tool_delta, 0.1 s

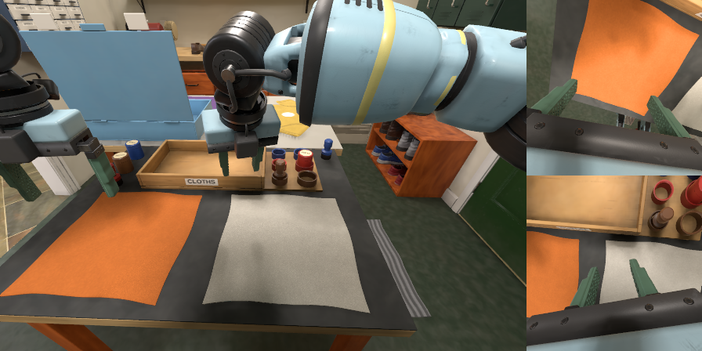R -43 233 353, -9 94 32, 96 0 28, 48. L -304 223 271, 0 100 0, 100 0 9, 110. Base. Camera 1176, 0 59 81, 100 0 0

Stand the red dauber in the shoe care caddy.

R500500500500500500500 L500499500500500500500 B519523513
